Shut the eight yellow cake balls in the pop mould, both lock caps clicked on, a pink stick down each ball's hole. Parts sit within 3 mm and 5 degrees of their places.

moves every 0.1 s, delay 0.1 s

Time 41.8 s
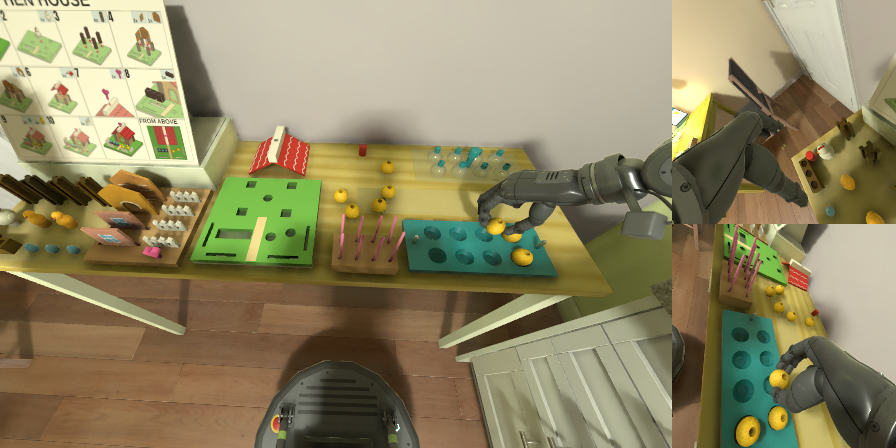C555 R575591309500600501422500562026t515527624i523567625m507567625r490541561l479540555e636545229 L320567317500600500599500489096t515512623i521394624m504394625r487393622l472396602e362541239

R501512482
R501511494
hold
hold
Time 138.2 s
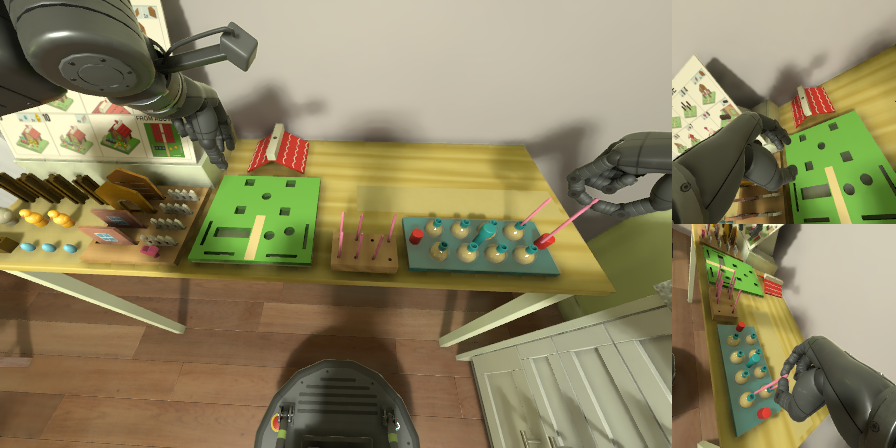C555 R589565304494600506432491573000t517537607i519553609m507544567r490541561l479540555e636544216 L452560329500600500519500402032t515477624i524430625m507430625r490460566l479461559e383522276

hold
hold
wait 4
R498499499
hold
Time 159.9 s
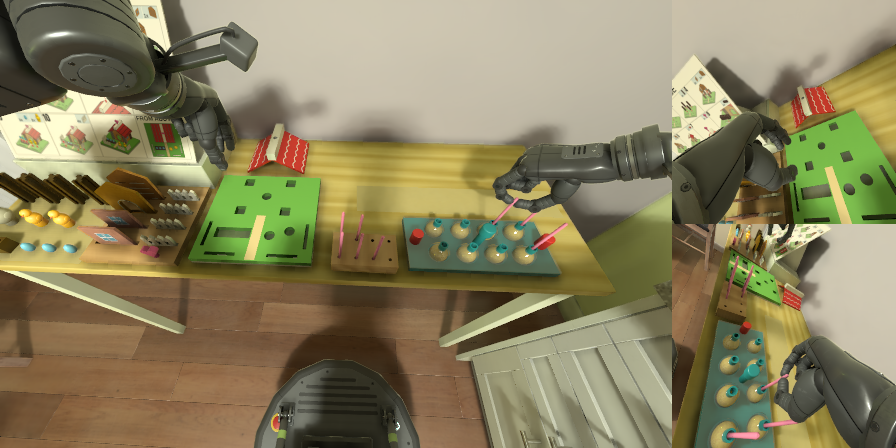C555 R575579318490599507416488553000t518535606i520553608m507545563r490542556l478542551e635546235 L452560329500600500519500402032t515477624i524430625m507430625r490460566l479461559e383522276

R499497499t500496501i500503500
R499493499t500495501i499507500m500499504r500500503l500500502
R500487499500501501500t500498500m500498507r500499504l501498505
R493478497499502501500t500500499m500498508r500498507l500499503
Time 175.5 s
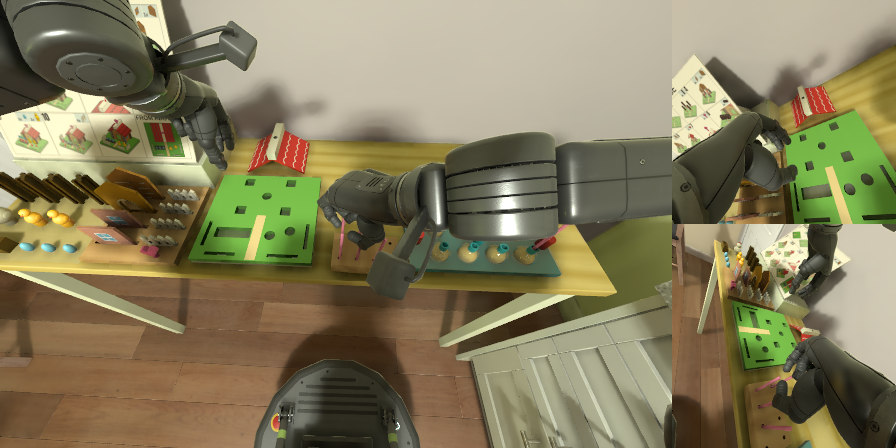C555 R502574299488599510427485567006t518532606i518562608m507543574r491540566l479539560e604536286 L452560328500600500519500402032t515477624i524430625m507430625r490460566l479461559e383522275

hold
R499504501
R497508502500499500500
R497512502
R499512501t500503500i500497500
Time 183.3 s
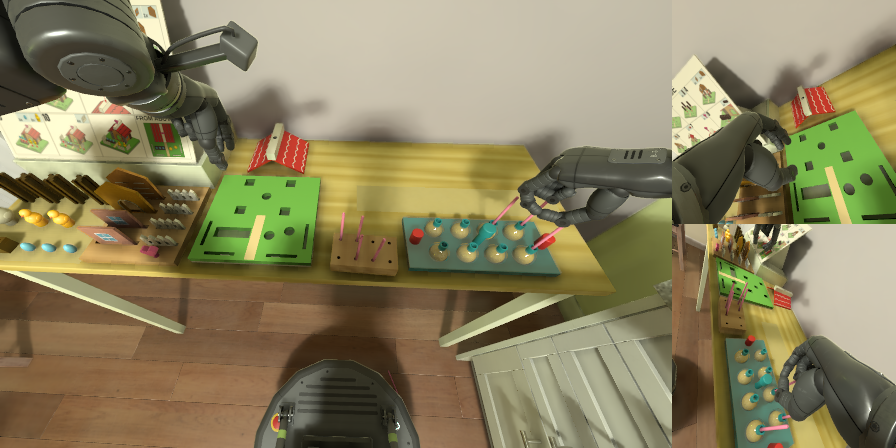C555 R570568304489599508427486567000t518538606i519550608m507543568r490542561l478540555e636544224 L452560328500600500519500402032t515477624i524430625m507430625r490460566l479461559e382522276

R442497494501499500500t500497500i499507500m499500504r500498503l500500502
R437502494t500494500i499510500m500500505r500499505l500500503
R438504493i499509501m500500504
R438503493501500500500r500500502l500500502e485498558
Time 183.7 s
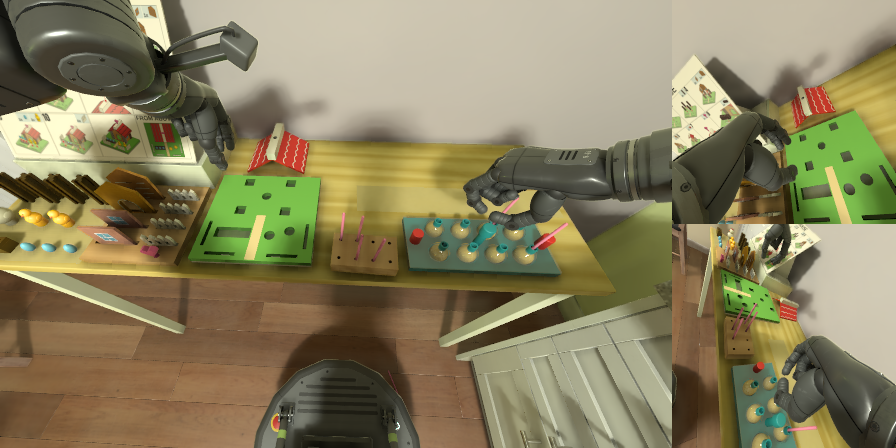C555 R547569302489599509426486566002t518534606i518559608m506543573r490540565l478540558e634545241 L452560328500600500519500402032t515477624i524430625m507430625r490460566l479461559e383522276

R438503493r500500501e478495563
R438502493e471494566
R439503493501500500500l501499501e463495567
R442503493e458495563
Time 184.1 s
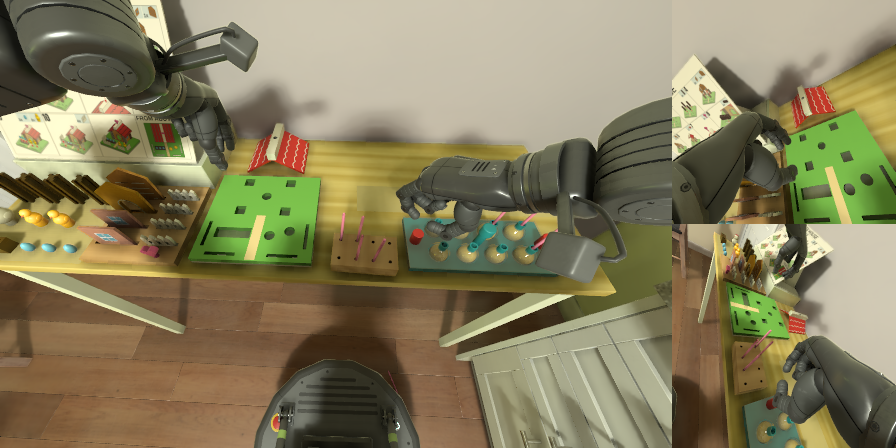C555 R524570300490599510426486565005t518533606i518561608m506543574r490540566l478540559e623543266 L452560329500600500519500402032t515477624i524430625m507430625r490460566l479461559e383522276

R449505494e459496553
R465508496501499501500
R481510497
R495508498
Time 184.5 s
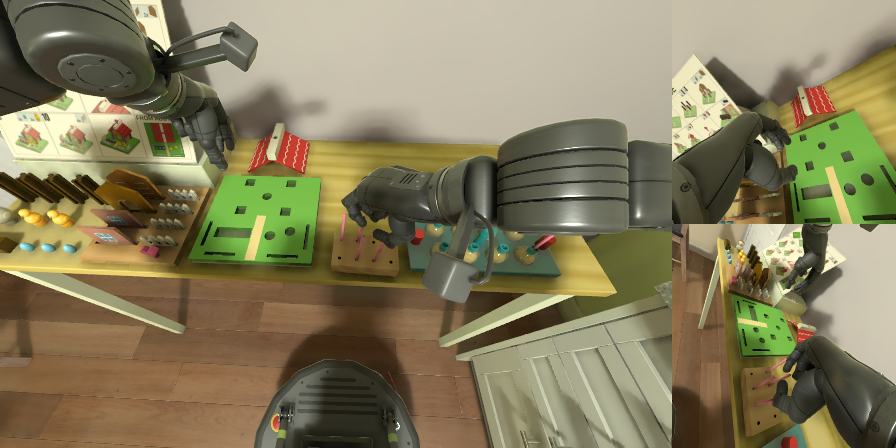C555 R509574298489599511425485565005t518533606i518561608m506543574r490540566l479539559e611543281 L452560328500600500519500402032t515477624i524430625m507430625r490460566l479461559e383522275

R500503498
hold
hold
R500499499
hold
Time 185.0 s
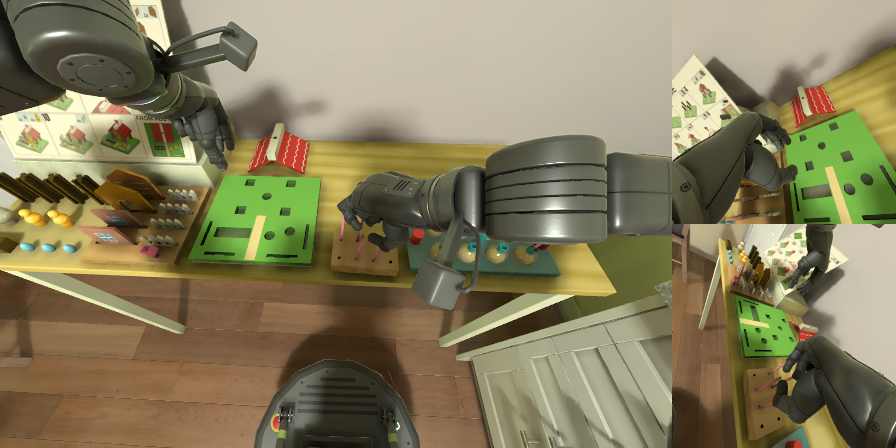C555 R509574298489599511425485565005t518533606i518561608m506543574r490540566l479539559e611543281 L452560328500600500519500402032t515477624i524430625m507430625r490460566l479461559e383522275

hold
hold
hold
R501499499
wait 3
R499504501
R498508503500501500500
R498512503
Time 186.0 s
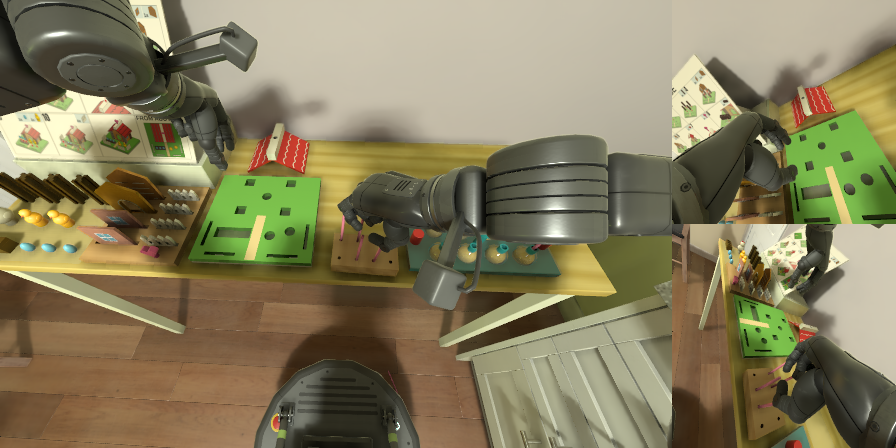C555 R509575299489599511425485565005t518533606i518561608m506543574r490540566l479539559e611544281 L452560328500600500519500402032t515477624i524430625m507430625r490460566l479461559e383522275

R499513501t500503500i500497500
R500510500t500505500i500495500
R500506499i501495500
Ri501494500
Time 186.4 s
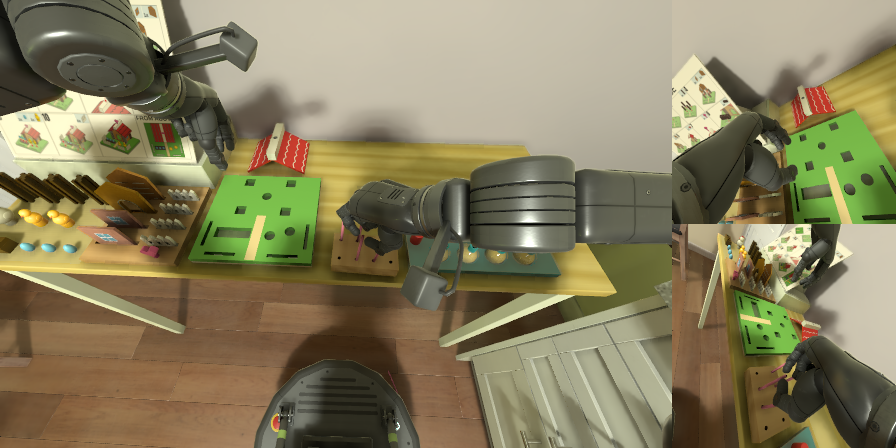C555 R508580299489599511426485565000t518536606i518558608m506543574r490540566l479539559e611547281 L452560328500600500519500402032t515477624i524430625m507430625r490460566l479461559e383522275

R500500499i501495499
Ri500495499
Rt500499499i500499499
Rt500500498i500499498m500500497r500500497l500500498
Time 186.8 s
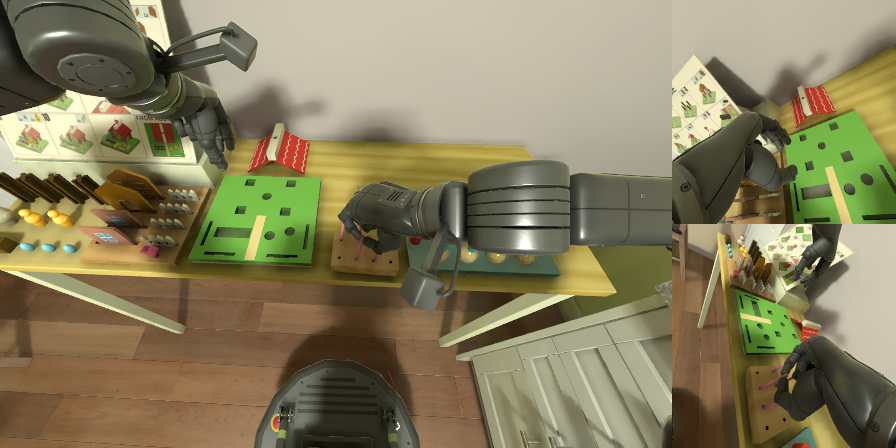C555 R508580299489599511426485565000t518537607i519554608m506543574r490540566l479539559e611547281 L452560328500600500519500402032t515477624i524430625m507430625r490460566l479461559e383522275

Rt501502498i501497498
Ri500497499m500500497r500500497l500500497
R500496499t500503500m500500497r500500497
R500490498m500500497l501501498
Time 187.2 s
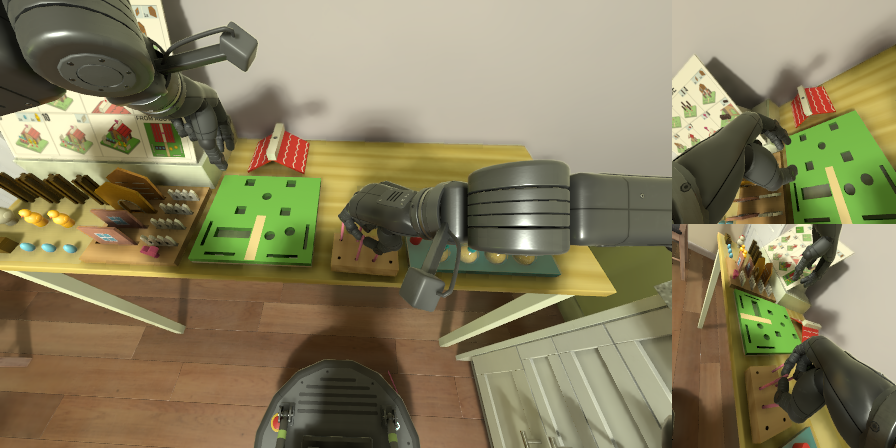C555 R508580299489599511426485565000t518536605i519553607m506543571r490540563l479539557e611547281 L452560328500600500519500402032t515477624i524430625m507430625r490460566l479461559e383522275

R501479498r500501498l500501498
R501468498
R501456499499499499500e497471501
R500447499e495465501
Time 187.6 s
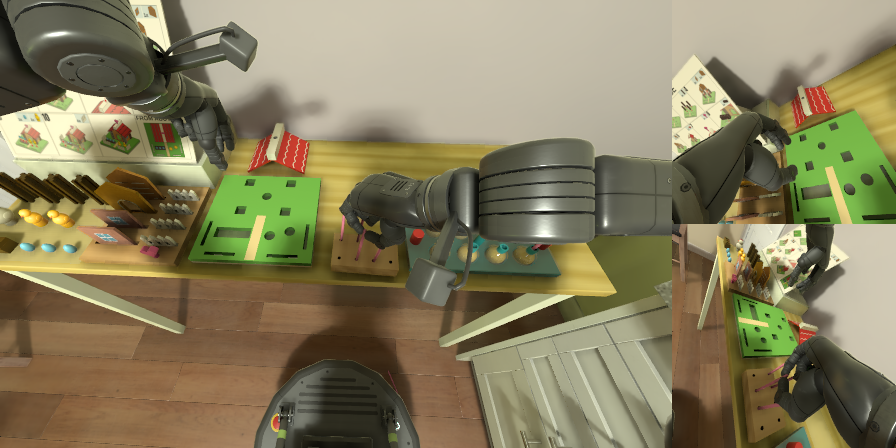C555 R509572299489599511426485565000t517537606i519553608m506543568r490541561l478540555e610541282 L452560328500600500519500402032t515477624i524430625m507430625r490460566l479461559e383522275

R502440499
R507439499
R520448501499500499500
R538463502
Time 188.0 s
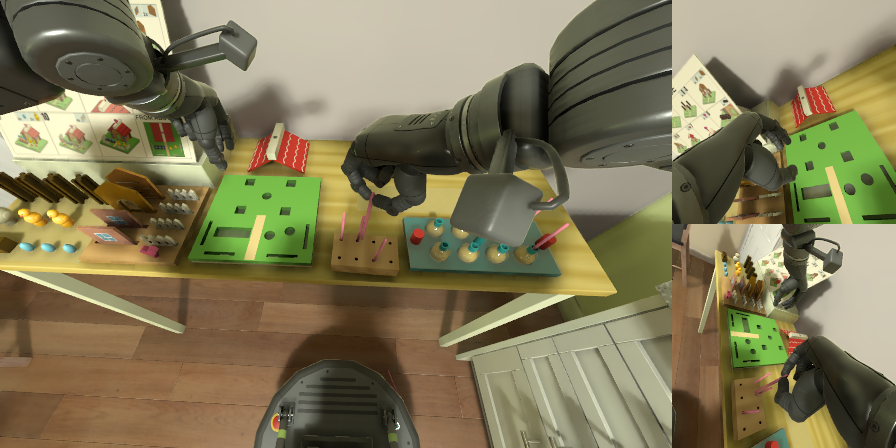C555 R510550299490599510425486565000t517537606i519553608m506543568r490541561l478540555e610529280 L452560328500600500519500402032t515477624i524430625m507430625r490460566l479461559e383522275

R554480503
R562492503499500499500
R563498503e537519452
R561500504e532516450
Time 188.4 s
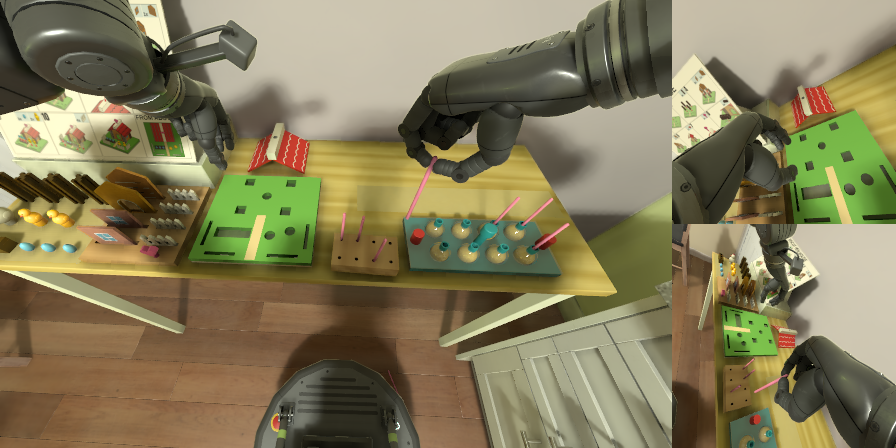C555 R530542300491599508425488565000t517537606i519553608m506543568r490541561l478540554e623534265 L452559328500600500519500402032t515477624i524430625m507430625r490460566l479461559e383522275

R561499504
R561500504499500499500
R561500504
R561501504499500498500
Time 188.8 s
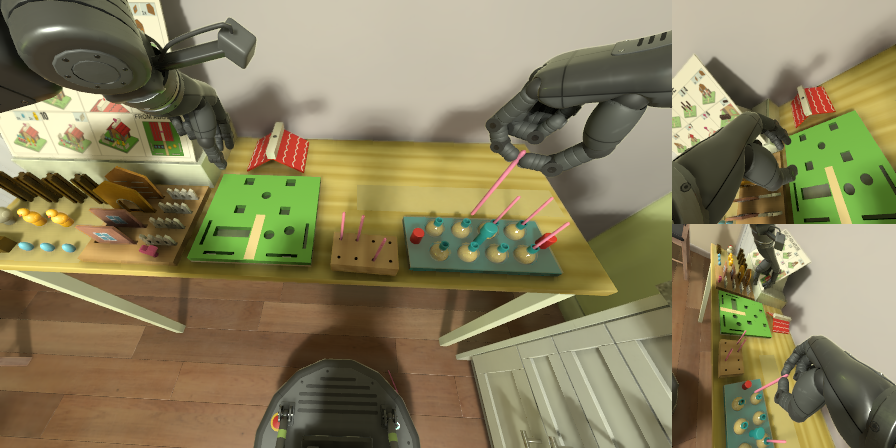C555 R553542302491599508425488565000t517537606i519553608m506543568r490541561l478540554e632539246 L452559328500600500519500402032t515477624i524430625m507430625r490460566l479461559e383522275

R555511503
R544527502
R528542501
R514549500
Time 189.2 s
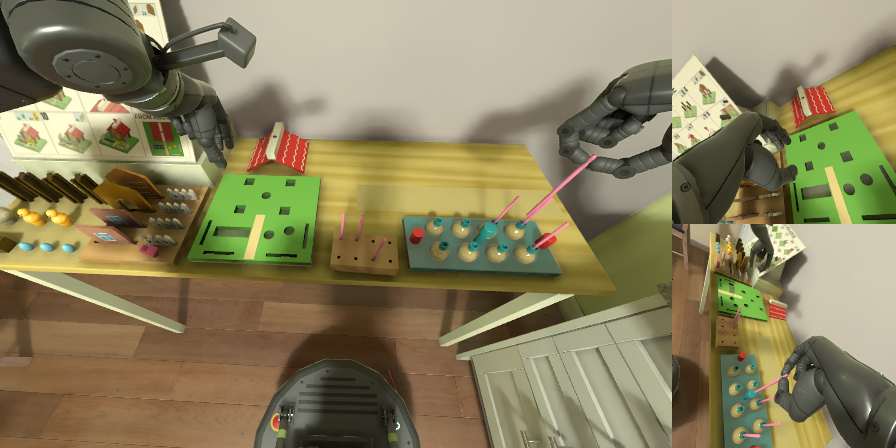C555 R573549304493599507425490565000t517537606i519553608m506543568r490541561l478540554e635543231 L452559328500600500519500402032t515477624i524430625m507430625r490460566l479461559e383522275

R503543499
R499530499
R499516499
R499506499
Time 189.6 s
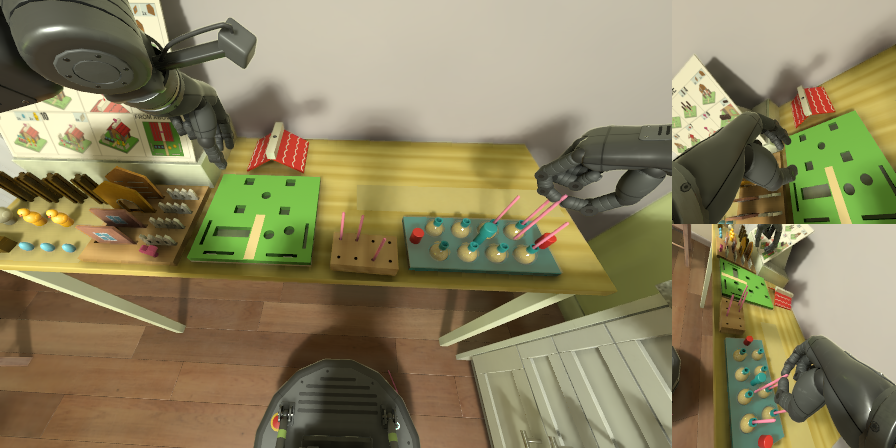C555 R575564304493600507425490565000t517537606i519553608m506543568r490541561l478540554e636544224 L452559328500600500519500402032t515477624i524430625m507430625r490460566l479461559e383522276

hold
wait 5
R498499499
hold
hold
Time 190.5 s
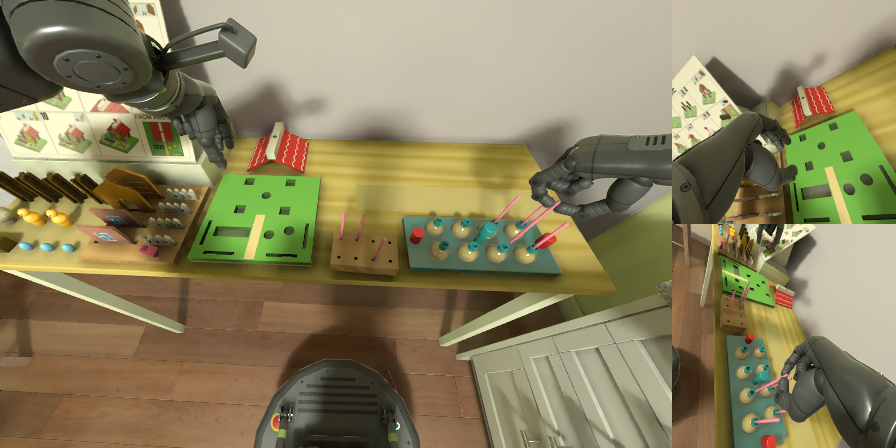C555 R575565304493600507425490565000t517537606i519553608m506543568r490541561l478540554e636544224 L452559328500600500519500402032t515477624i524430625m507430625r490460566l479461559e383522276

hold
R499502500499500500500
R499506501498500500500
R499509501
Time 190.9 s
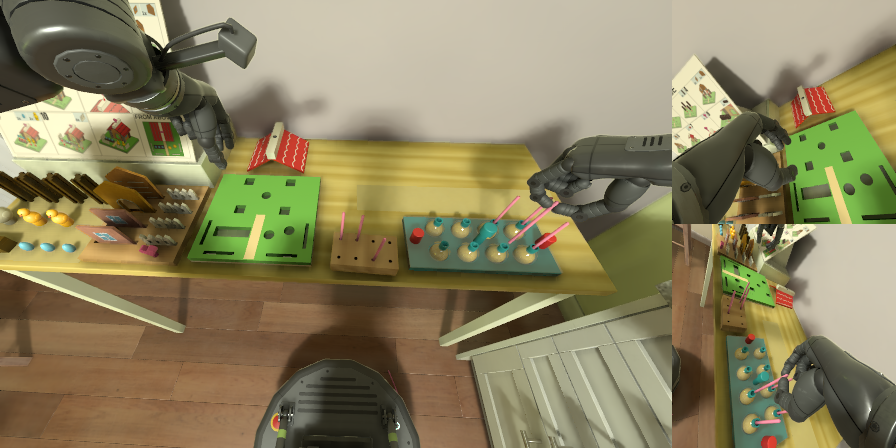C555 R575566304493600506425491565000t517537606i519553608m506543568r490541561l478540554e636544224 L452559328500600500519500402032t515477624i524430625m507430625r490460566l479461559e383522276

R499510500
R499512499
R499514498
R500510499t501503498m500501499r500501499
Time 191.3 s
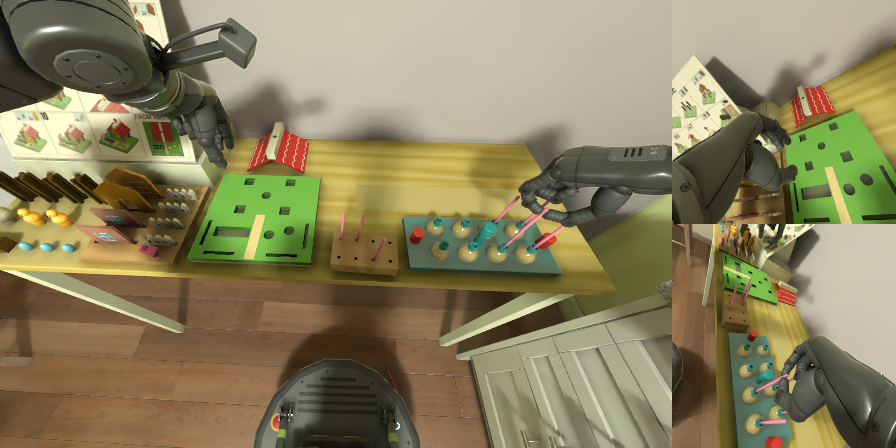C555 R575571304493600505425491565000t517537606i519553608m506543568r490541561l478540554e636544223 L452559328500600500519500402032t515477624i524430625m507430625r490460566l479461559e383522275

R500505499
R499500499
hold
hold
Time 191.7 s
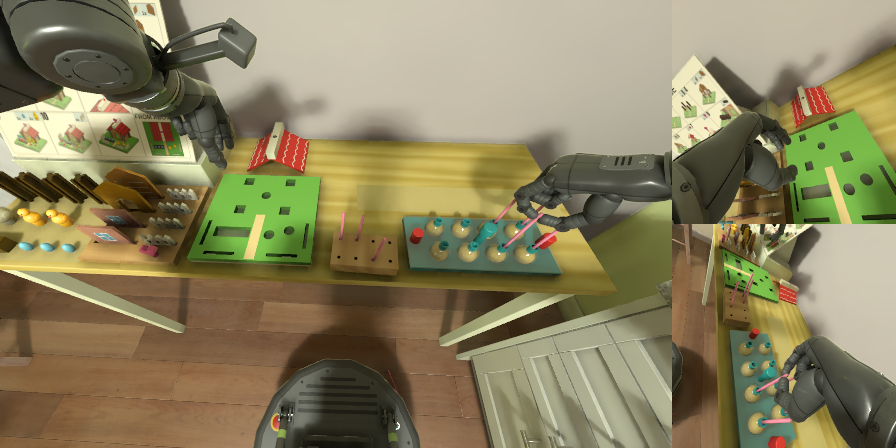C555 R575573304493600505425491565000t518537606i519553608m506544567r490542560l478540554e636544222 L452559328500600500519500402032t515477624i524430625m507430625r490460566l479461559e383522275

R499502499t501504498i501497499m500500499r500500499l501500499
R499505499t501505498i501496499m500500498r500501498l500501498
R500509499i501496498m500500497r500501497
R500510499m500500497l500501498
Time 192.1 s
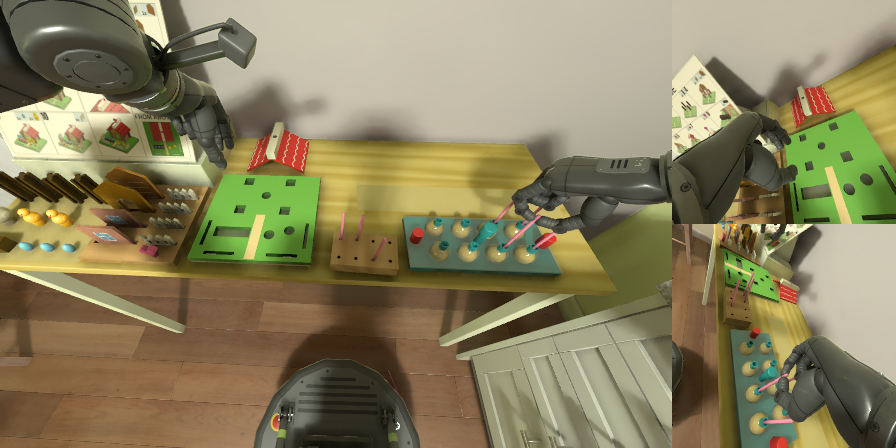C555 R575575304493600505425491565000t518538605i519553608m506544565r490542558l478541553e636544222 L452559328500600500519500402032t515477624i524430625m507430625r490460566l479461559e383522276

R500513499i500495498r500501498
R499513499
R499509499
R500504499
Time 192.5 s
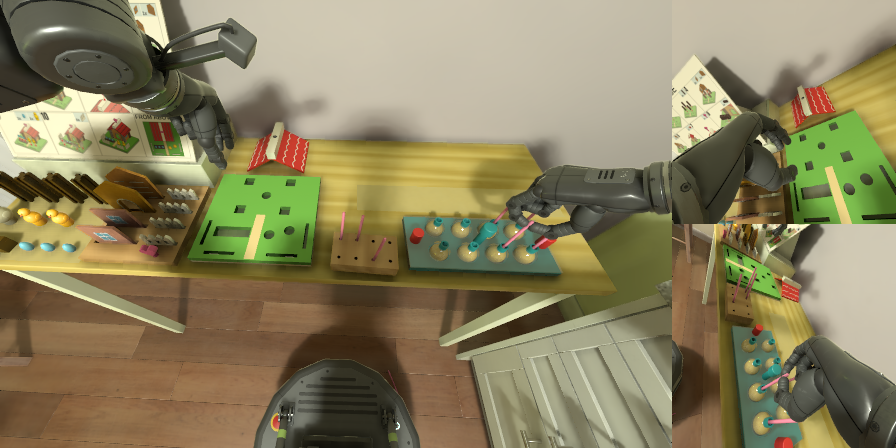C555 R575579304493600505425491565000t518538605i519553608m507544563r490543556l478542551e636544221 L452559328500600500519500402032t515477624i524430625m507430625r490460566l479461559e383522276

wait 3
Rt500502499i500498499
R500500500t500501500i500499500
R500499500t500499500i500501500
Rt500498500i500502500
R499498499t500497500i500502500
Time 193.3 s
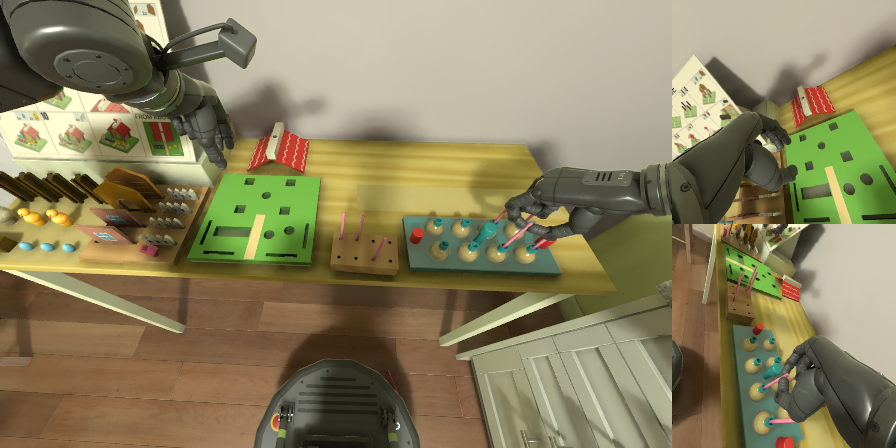C555 R575579304493600505425491565000t518536606i519554608m507544563r490543556l478542551e636544221 L452559328500600500519500402032t515477624i524430625m507430625r490460566l479461559e383522276

R499496499t500497501i499503500
R499491499t500495502i499507500m500499504r500498503l500499501
R498484499t500497500m500499507r500499503l501497503
R492474500501501501500t500499500m500499507r500498507l501498505
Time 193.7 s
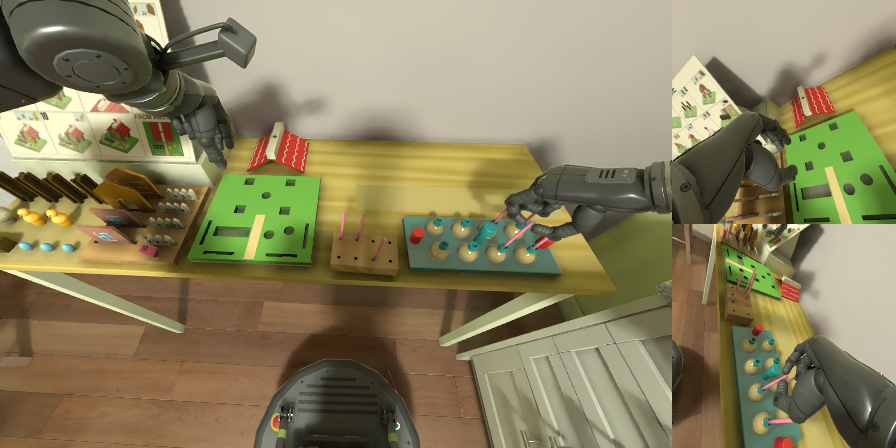C555 R575576304493600505425491565005t518532607i518560608m507543567r490542558l478540553e636544222 L452559328500600500519500402032t515477624i524430625m507430625r490460566l479461559e383522276

R482466501m500500506
R464473501m500500502r500500504l500500502
R449486502501500501500m500500502r500500502l500500502e497502540
R439497503m500500502r500500502e494499547
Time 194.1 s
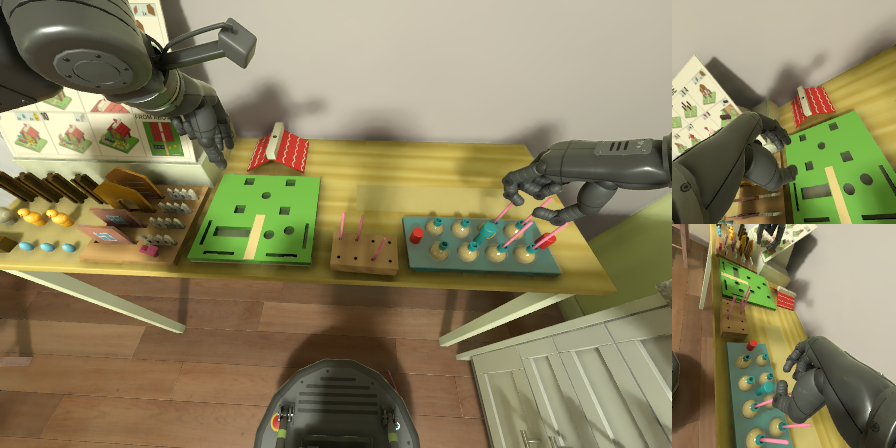C555 R563567305492599506425490566005t518532606i518562608m507543572r490541564l479539557e635545232 L452559328500600500519500402032t515477624i524430625m507430625r490460566l479461559e383522276

R438501503502501501500l500500502e490501551
R439503503502501501500l500500502e485502555
R439504503r500499501e480501558
R438503503501501502500e473500561
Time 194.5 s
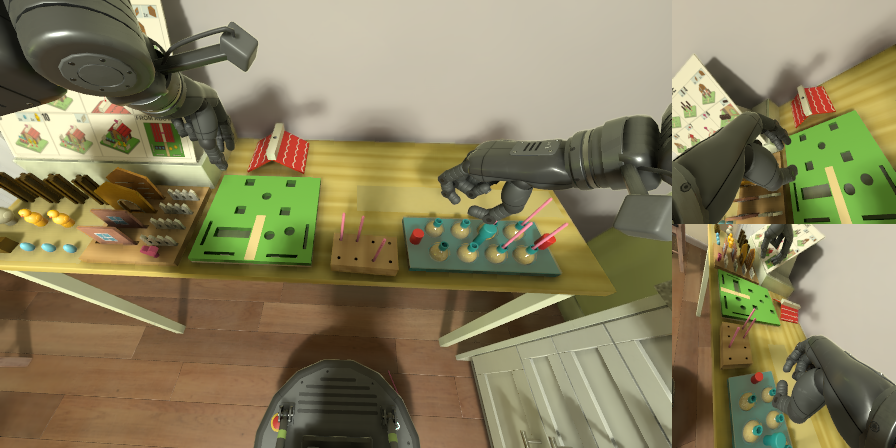C555 R540569307491599508426488566005t518532606i518562608m507543574r490541566l478539559e630545253 L452560329500600500519500402032t515477624i524430625m507430625r490460566l479461559e383522276

R438503502501501502500e466500562
R438503502e462500560
R440502503502500501500
R444503503502501501500
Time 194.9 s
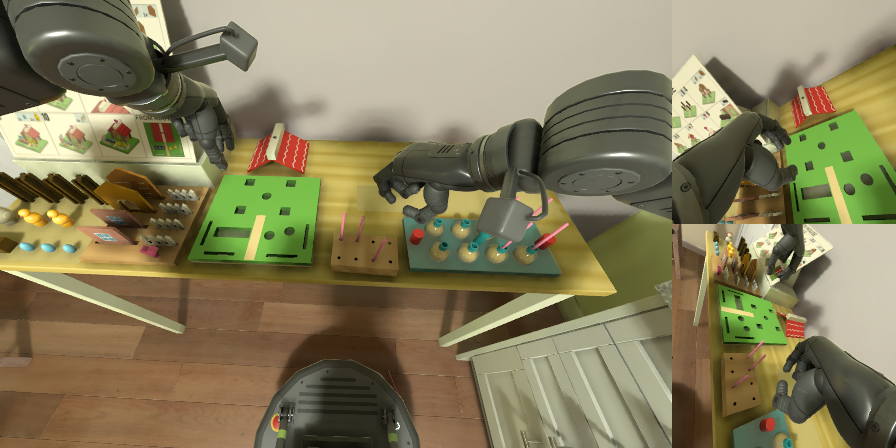C555 R517570308489599509427486567005t518532606i518562608m507543574r490540566l478539559e616545276 L452560328500600500519500402032t515477624i524430625m507430625r490460566l479461559e383522275

R450504502
R466508500
R483510499501500501500
R496508499
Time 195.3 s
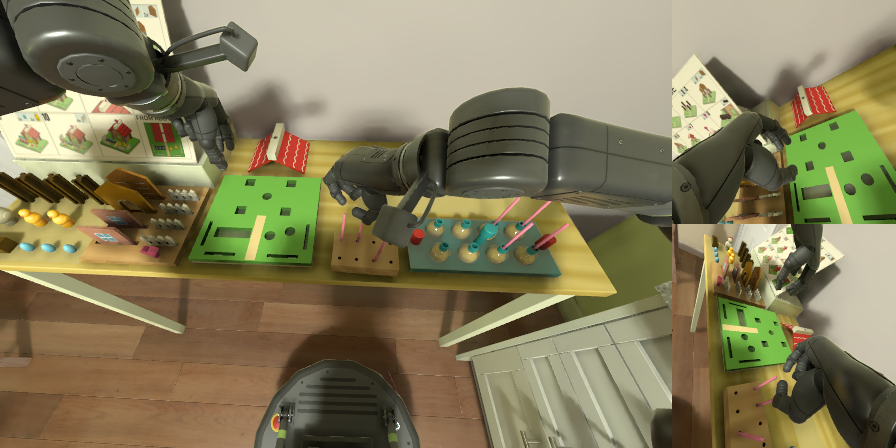C555 R502574309489599511427484567005t518532606i518562608m507543574r490540566l478539559e603546287 L452560328500600500519500402032t515477624i524430625m507430625r490460566l479461559e383522275

R500503499
hold
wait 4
R502499499
hold
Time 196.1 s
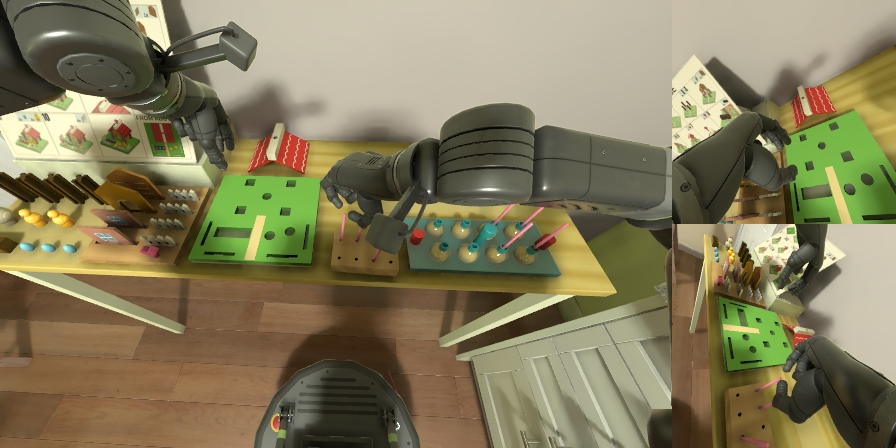C555 R502574309488599511427484567005t518532606i518562608m507543574r490540566l478539559e603547287 L452560328500600500519500402032t515477624i524430625m507430625r490460566l479461559e383522275

hold
hold
R499503501
R498508503
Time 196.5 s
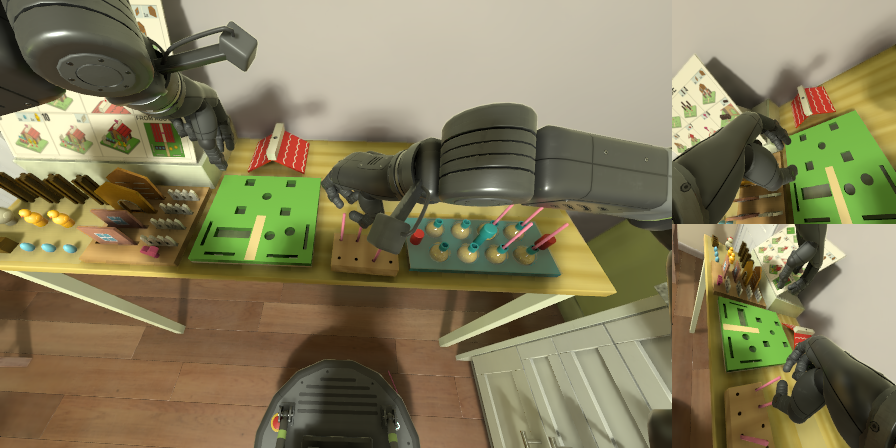C555 R502574309488599511427484567005t518532606i518562608m507543574r490540566l478539559e604547287 L452560328500600500519500402032t515477624i524430625m507430625r490460566l479461559e383522275

R498512503
R499513501t500503500i501496499
R500510499t500505500i501494499
R500506499
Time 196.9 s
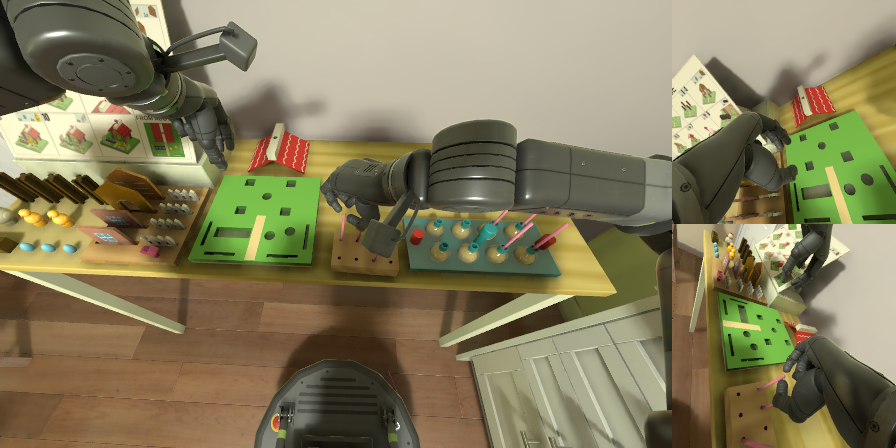C555 R502579310488599511427484567001t518535606i519559608m507543574r490540566l478539559e603550287 L452560328500600500519500402032t515477624i524430625m507430625r490460566l479461559e383522275

Ri500495500
Ri500495500
Rt500501500
Rt500498499i500500499
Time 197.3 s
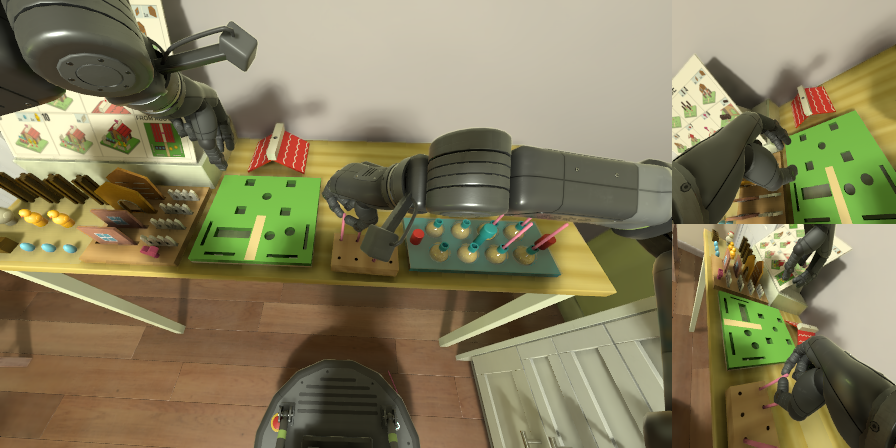C555 R502580310488599511427484567000t518537607i519554608m507543574r490540566l478539559e603551287 L452560328500600500519500402032t515477624i524430625m507430625r490460566l479461559e383522275

Rt500500498i500499498m500500498r500501498l501500498
Rm500500497r500500497
Rt500502499i500497499m500500497l501500497
R500496499m500500497r500500497
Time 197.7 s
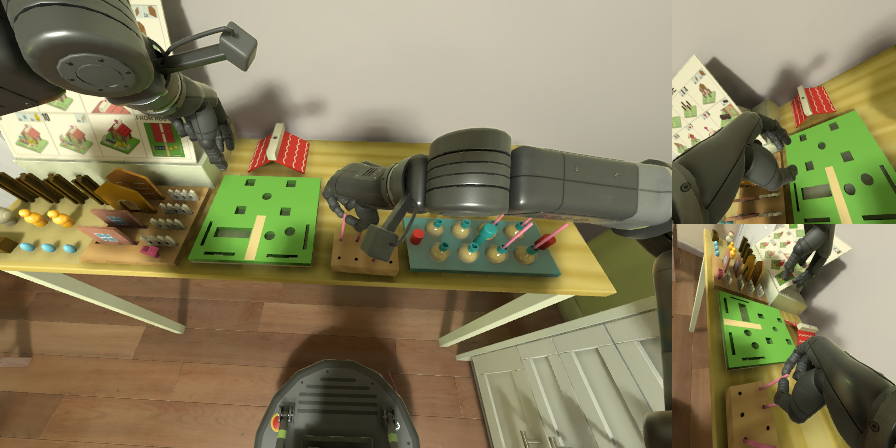C555 R502580310488599511427484567000t518536605i519553607m507543571r491540564l479539557e603551287 L452560328500600500519500402032t515477624i524430625m507430625r490460566l479461559e383522275

R501490498i500498500m500500497l500500498
R501480498r499501498l500501498e500485501
R501470498t500502500m500501498r499501498
R501458499
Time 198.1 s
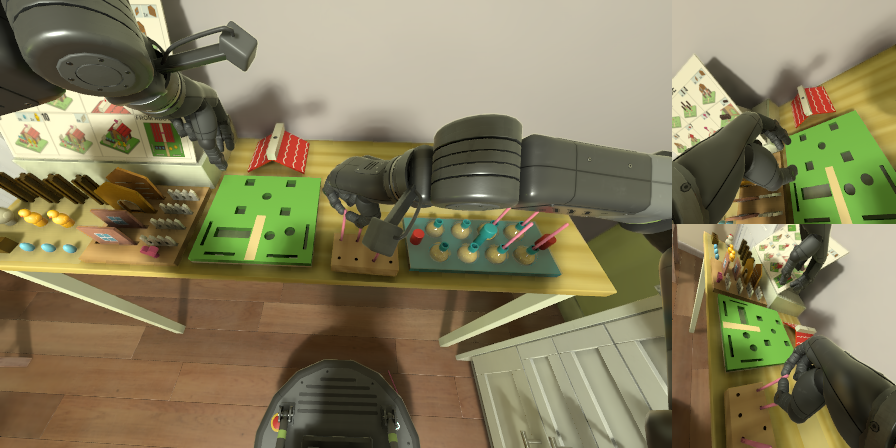C555 R502574310488599511428484567000t517536606i519553607m507543568r490541561l479540555e603546288 L452560328500600500519500402032t515477624i524430625m507430625r490460566l479461559e383522275

R501448499i500498499
R506443500
R516446501
R531458503499500499500
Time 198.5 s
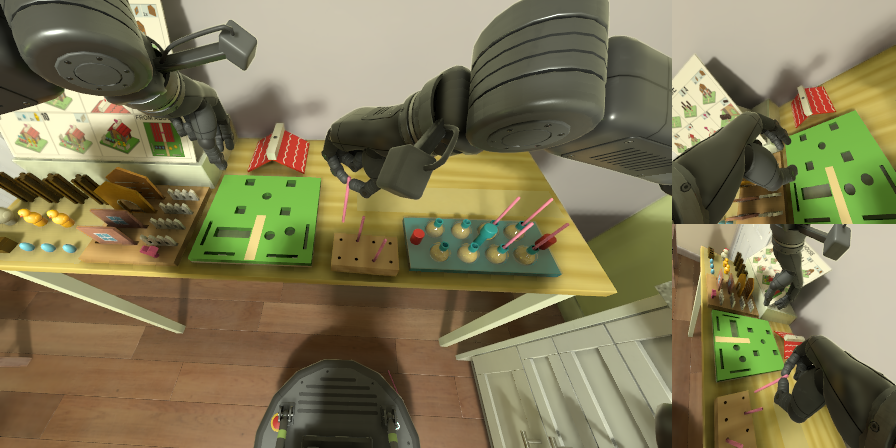C555 R504554310488599511427484567000t517536606i519553607m507544567r490541560l479540555e603535287 L452559328500600500519500402032t515477624i524430625m507430625r490460566l479461559e383522275

R546474505e530495473
R556489507498500499500e539506465
R560496507499500499500
R560499507499500499500
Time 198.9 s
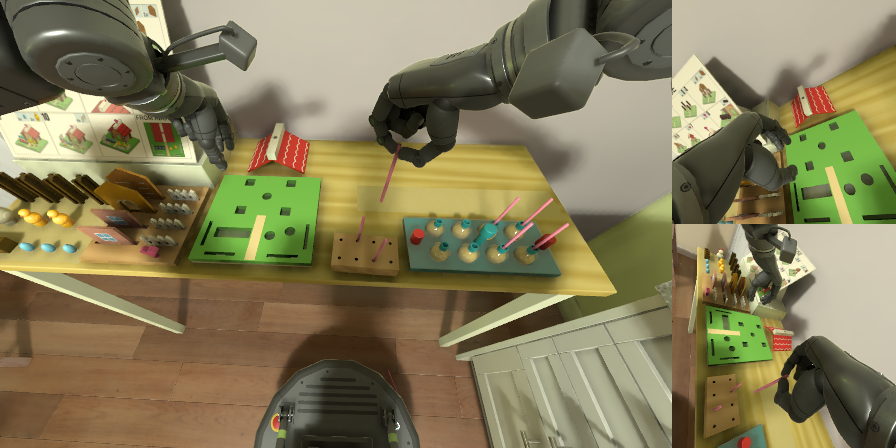C555 R526547313489599510427486567000t517536606i519553607m507544567r490541560l479540555e616536275 L452560328500600500519500402032t515477624i524430625m507430625r490460566l479461559e383522275

R560500507499500498500
R560500508
R560500507499500498500
R557505507499500499500
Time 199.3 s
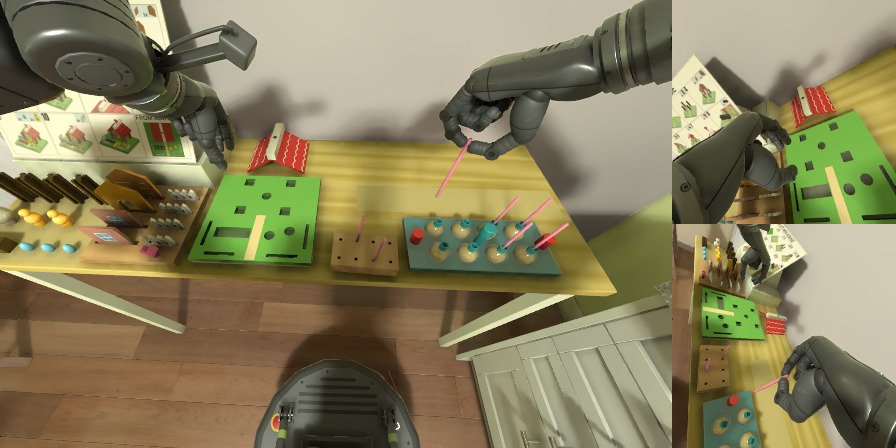C555 R546548316491599509427488567000t517536606i519553607m507544567r490541560l479540555e626541260 L452559328500600500519500402032t515477624i524430625m507430625r490460566l479461559e383522275

R552515506499500499500
R540529505499500499500
R523538502e510508472
R508538500
